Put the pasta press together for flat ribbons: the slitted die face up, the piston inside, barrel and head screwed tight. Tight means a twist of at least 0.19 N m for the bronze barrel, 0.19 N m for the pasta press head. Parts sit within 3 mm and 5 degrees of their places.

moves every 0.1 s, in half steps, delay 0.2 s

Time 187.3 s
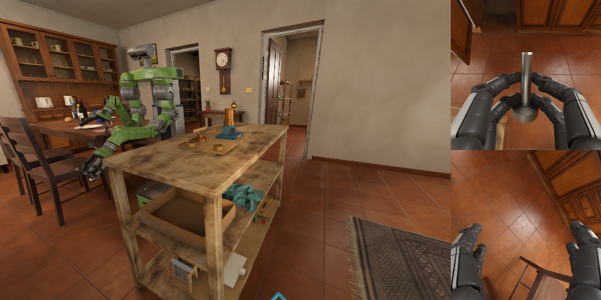C518 R279553542466571438423442475126t518426647i518574647m482574647r482426647e303566632 L331591446463565433413500549009t519513646i518487646m482487646r482512646e381552561

hold
R500494503e500496500 L500492503e500496500
R500486503e500488500 L501484502e500488500
R501476502e500478500 L501474502e500478500
R501468502e500470497 L501466502e500470500
R500460503e500466493 L500458503e500466500
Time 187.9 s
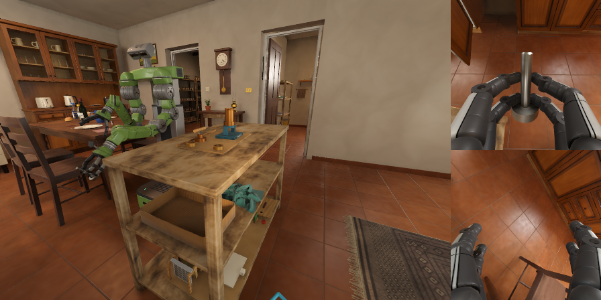C518 R279551542466571438423442475126t518426647i518574647m482574647r482426647e303565632 L331589446463565433413500549009t519513646i518487646m482487646r482512646e381551561

R500456503e498464491 L500454503e500464500
R501458502e499464496 L498458501e499464498
R501462502e500464500 L500460500e499464498
R500464503e500464500 L501460502e500464500
R500464503e500464500 L502462503e500464500
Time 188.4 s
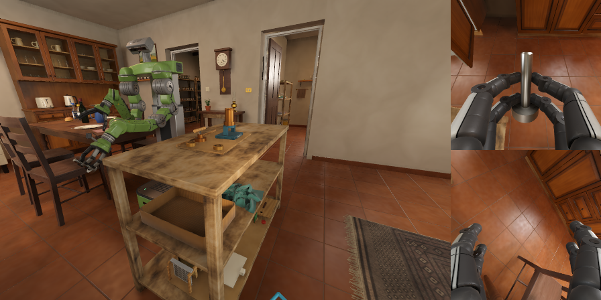C518 R279541542466571438423442475126t518426647i518574647m482574647r482426647e303556630 L331578446463564433413500549009t519513646i518487646m482487646r482512646e381541561

R501464502e500464500 L500464503e500464500
R501464502e500464500 L500462503e500464500
R500464503e500466500 L501462502e500464500
R500464503e499466498 L501462502e500464500
R500462503e500464497 L501460502e500464500
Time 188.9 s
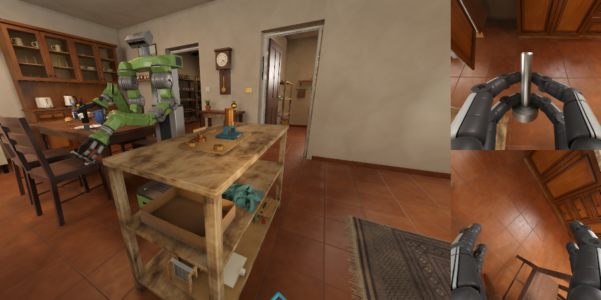C518 R279531542466571438423442475126t518426647i518574647m482574647r482426647e303546631 L331568446463564433413500549009t519513646i518487646m482487646r482512646e381532561

R501462502e499464498 L500460503e500464500
R501464502e500466500 L500462503e500464500
R501466502e500466500 L500464503e500464500
R500464503e500464500 L501462502e500464500
R500462503e500464500 L501460502e500464500
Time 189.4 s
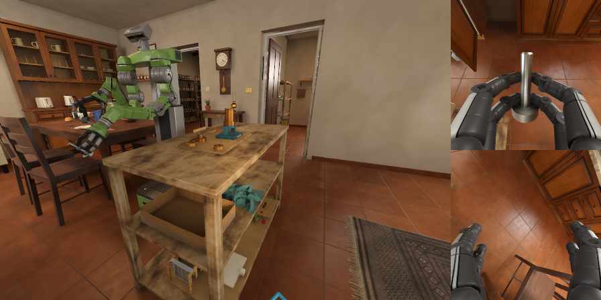C518 R279521542466571438423442475126t518426647i518574647m482574647r482426647e303536630 L331558446463564433413500549009t519513646i518487646m482487646r482512646e381522561

R501462504e500464500 L501460502e500464500
R502464503e500466500 L500462503e500464500
R501464502e500466500 L500462503e500464500
R500466503e500466500 L500464503e500466500
R500464503e499466498 L501462502e500466500
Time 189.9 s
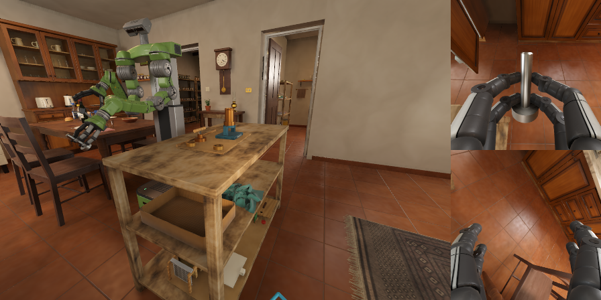C518 R279511542466571438423442475126t518426647i518574647m482574647r482426647e303527631 L331548446463564433413500549009t519513646i518487646m482487646r482512646e381512561

R501466502e499466498 L501464502e500466500
R501464502e499466498 L501462502e500464500
R500466503e500466500 L500464503e500466500
R500464503e500466500 L500464503e500466500
R500464503e500466500 L500464503e500466500
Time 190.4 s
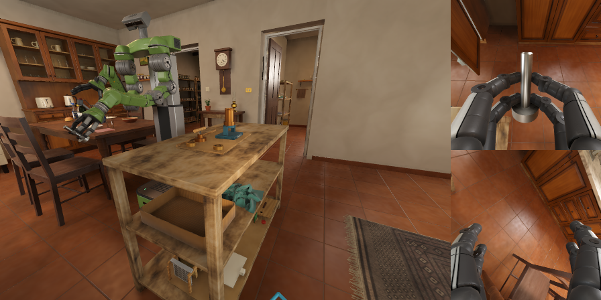C518 R279502542466571438423442475126t518426647i518574647m482574647r482426647e303517631 L331539446463564433413500549009t519513646i518487646m482487646r482512646e381503561

R501466502e500468500 L501464502e500466500
R501474502e501472504 L501472502e500468500
R500484503e500478507 L501482502e500474500
hold
hold
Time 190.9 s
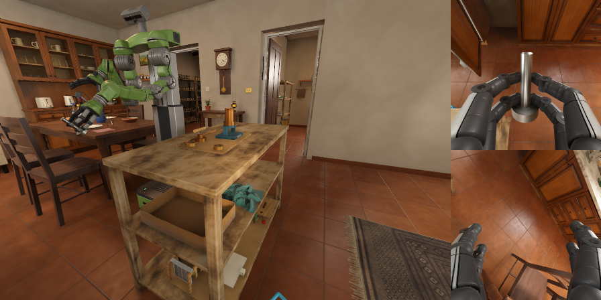C518 R279494542466571438423442475126t518426647i518574647m482574647r482426647e303508631 L331531446463564433413500549009t519513646i518487646m482487646r482512646e381493561

L500496503
hold
hold
B499500500
B492500500
B479500501
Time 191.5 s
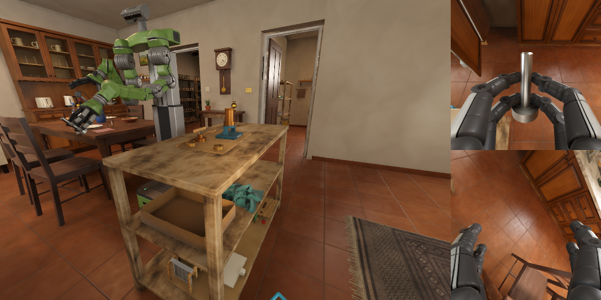C518 R278494542466571438423442475126t518426647i518574647m482574647r482426647e303507632 L331531446463565433413500549009t519513646i518487646m482487646r482512646e381492561

B464500501
R509492516 B453500501
B445500501
L504492509498500501500 B441500501
B440500501
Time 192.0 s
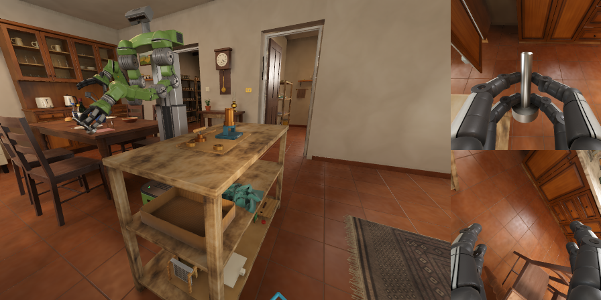C518 R287494557466571438423442475126t518426647i518574647m482574647r482426647e313507650 L340531461463565433413500548009t519513646i518487646m482487646r482512646e391492580

B444500502
B450500502
B460500501
B472500500
B486500500
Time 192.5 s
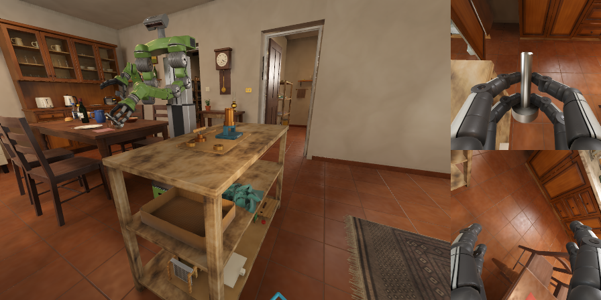C518 R302493582467571438423441475126t518426647i518574647m482574647r482426647e325507671 L355530486463564433412500548009t519513646i518487646m482487646r482512646e403492601

hold
hold
hold
hold
hold
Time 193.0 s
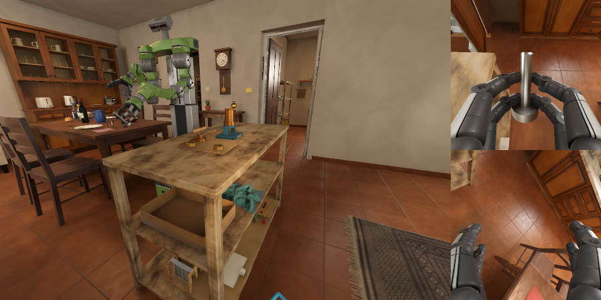C518 R305494588467571438423442474126t518426647i518574647m482574647r482426647e329507677 L358531492463564433412500548009t519513646i518487646m482487646r482512646e407492607

hold
hold
hold
hold
L504498499
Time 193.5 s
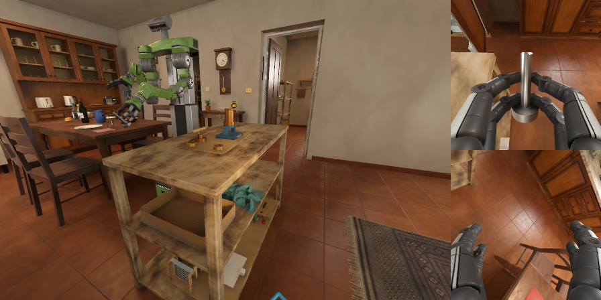C518 R305493588467571438423441474126t518426647i518574647m482574647r482426647e329507678 L359530493463564433412500548009t519513646i518487646m482487646r482512646e407492608

L530494500503498498500
L560490500509494496500
L586488499512492493500
L600490498514490492500
L608490497516488491500
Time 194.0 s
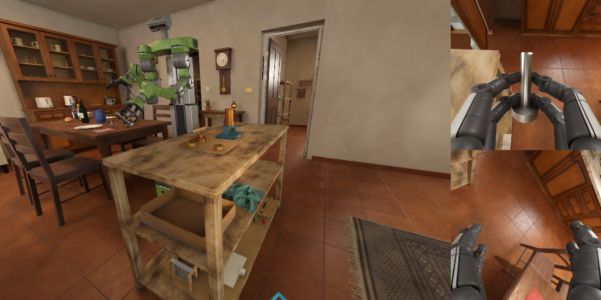C518 R305494588467571438423442474126t518426647i518574647m482574647r482426647e329507678 L365530492466567434411500546009t519513646i518487646m482487646r482512646e408491607

L610488498517488490500
L610488501517488490500
L609490506517486490500
L608488512517484490500
L608488515517484493500
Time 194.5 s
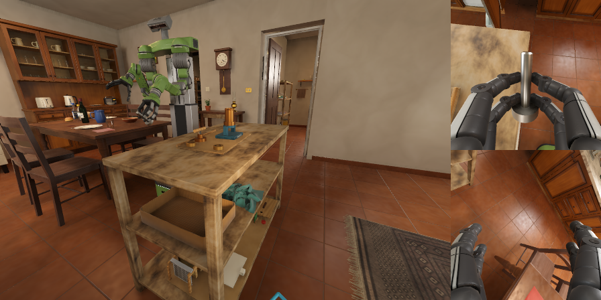C518 R305494588467571438423442474126t518426647i518574647m482574647r482426647e329507677 L397528491479579443407501536009t519513646i518487646m482487646r482512646e415486604

L605490521514484495500
L606492529514486495500
L605494534512486496500
L605492537509486496500
Re500498500 L601496542505484496500e520510517
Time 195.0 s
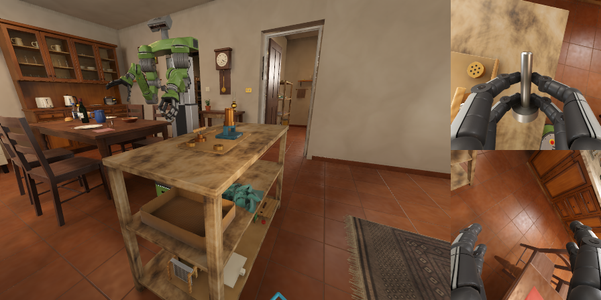C518 R305494588467571438423442474126t518426647i518574647m482574647r482426647e329507678 L424527496489587452403502524009t519513646i518487646m482487646r482512646e420482602

Re500496500 L599498546498484497500e519524529
L596500553494484499500e515520536
Re500498500 L593500558493484500500e510516540
L588502559486482498500
L581504559480482497500
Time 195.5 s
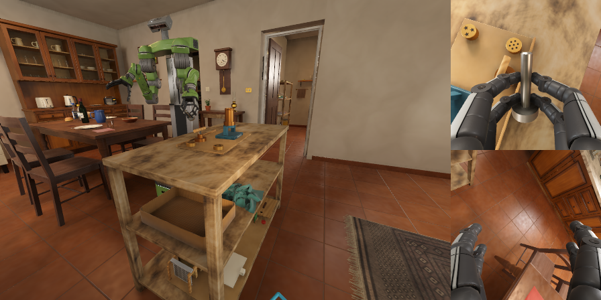C518 R305494588467571438423442474126t518426647i518574647m482574647r482426647e329507678 L452526508497588452401503510009t519513646i518487646m482487646r482512646e426485608

L568508559473482497500
L555508554466482498500
L541508549463482497500
L531508545463482497500
L523510545464486495500
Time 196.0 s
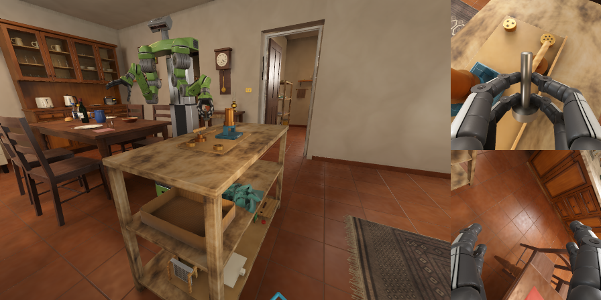C518 R305494588467571438423442474126t518426647i518574647m482574647r482426647e329506678 L473528522507575435400504493009t519513646i518487646m482487646r482512646e422492624

L521512549462488493500
L518514554462488493500
L514514556464488495500
L513516558465490493500
L512516556468490494500
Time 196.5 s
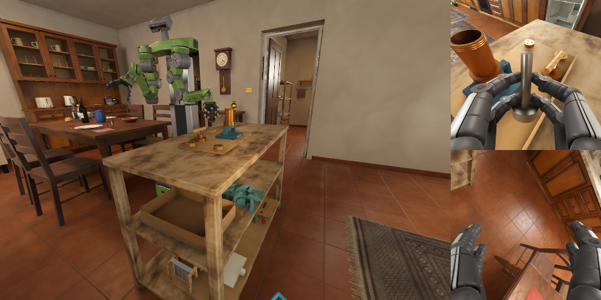C518 R305494588467571438423442474126t518426647i518574647m482574647r482426647e329506678 L480531535520548415402503479009t519513646i518487646m482487646r482512646e409499638

L508512544472492496500
L503506528479496495500
L501502514489498498500
hold
L501498502
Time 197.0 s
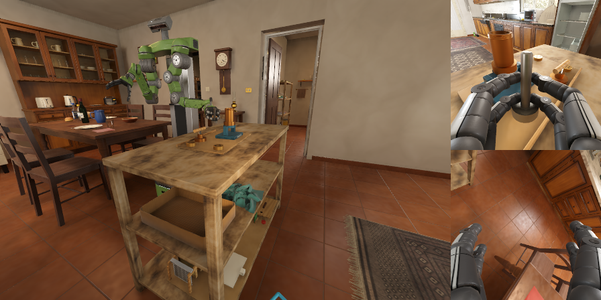C518 R305494588467571438423442474126t518426647i518574647m482574647r482426647e329506678 L483534547529522407404500471009t519513646i518487646m482487646r482512646e399505642

hold
Re502492509 L502502499e504490499
L504518489499500498500t500487495i500520490m500521490e514498495
L509534478496500498500
L511546472494500499500
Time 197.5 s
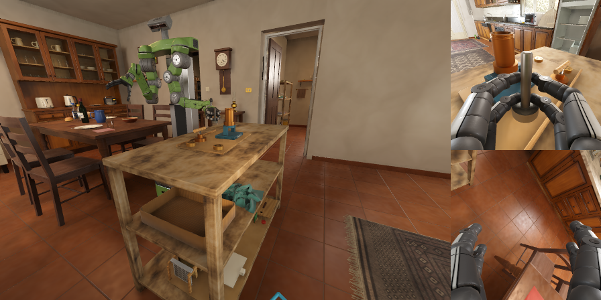C518 R305493588467571438423442474126t518426647i518574647m482574647r482426647e329506678 L484534547529521407405500470009t519513646i518487646m482487646r482512646e399504642

L511544472494500499500
L509538481496498498500t500488495i500519491m500520491r500481491
L504526489
L500518497i500518492m500519491r500482492
L500514500
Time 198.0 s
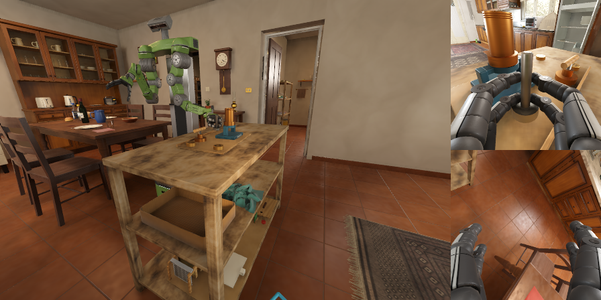C518 R305494588467571438423442474126t518426647i518574647m482574647r482426647e329506679 L487546540530516406405500470009t518513646i518488646m482487646r482513646e407509639

L498512501
L500510500t500489495m500518492
L500512500
L500512503i500517492
L500506503t500488495i500518492
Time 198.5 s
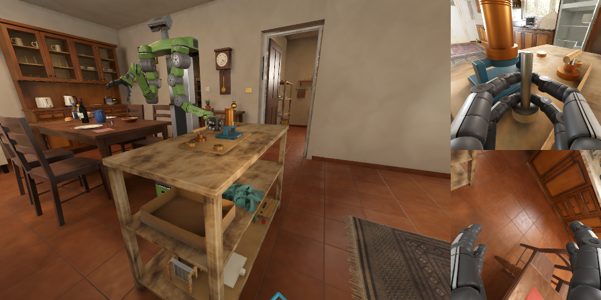C518 R305494588467571438423442474126t518426647i518574647m482574647r482426647e329506679 L487550540530516406405500470009t518513646i518488646m482487646r482513646e408511638

Lm500519491r500481491
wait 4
L500498503
hold
hold
L500500503498504501500t500491496i500514494m500515494r500486494
Lt500497499i500505498m500505498r500495498
Lt500501500i500499500m500499500r500501500
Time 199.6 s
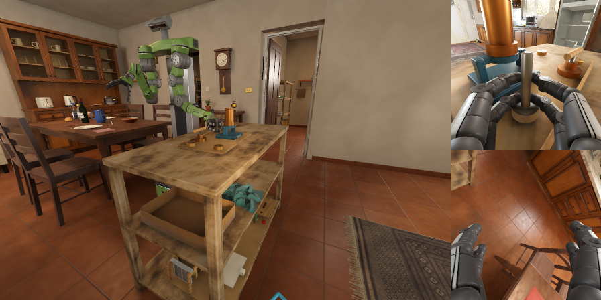C518 R305494588467571438423442474126t518426647i518574647m482574647r482426647e329506679 L487551540530516406405500470009t518513646i518488646m482487646r482513646e409511638

L498498501500498500500t500501500i500499500r500501500
Lt500502500i500498500m500498500r500501500
L500498500500502500500t500502500i500498500m500498500r500502500
L500500500500502500500t500506500i500493500m500494500r500506500
L501498502502498499500t500509500i500490500m500491500r500510500
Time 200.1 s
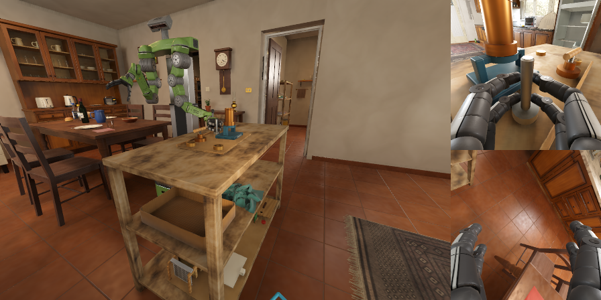C518 R305494588467571438423442474126t518426647i518574647m482574647r482426647e329506679 L487551540529516406404500471014t518515646i518486646m482485646r482515646e409511637

L498490501508502501500m500492500
L499478498517508503500t500505500
L502468499524514502500m500497500
L502464499530518503500
L500462497532518506500
